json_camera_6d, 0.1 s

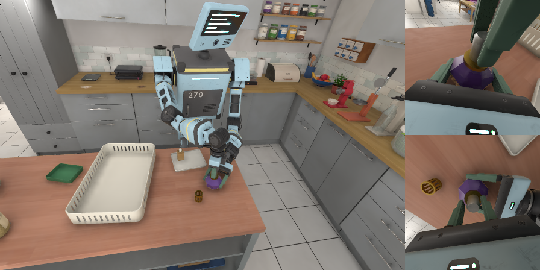R 58 182 897, -6 83 56, 27 -53 80, 37. L 52 237 930, -51 73 -46, -85 -34 40, 80. Base. Camera 744, 6 -82 -57
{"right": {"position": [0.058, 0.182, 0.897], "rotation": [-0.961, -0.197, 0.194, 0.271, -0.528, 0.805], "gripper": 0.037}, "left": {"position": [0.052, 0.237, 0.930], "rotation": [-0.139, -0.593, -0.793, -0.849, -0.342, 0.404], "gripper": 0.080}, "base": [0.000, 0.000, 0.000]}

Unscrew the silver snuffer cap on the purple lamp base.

{"right": {"position": [0.058, 0.182, 0.897], "rotation": [-0.903, -0.283, 0.323, 0.426, -0.488, 0.762], "gripper": 0.000}, "left": {"position": [0.052, 0.237, 0.930], "rotation": [-0.142, -0.592, -0.793, -0.848, -0.340, 0.405], "gripper": 0.070}, "base": [0.000, 0.000, 0.000]}
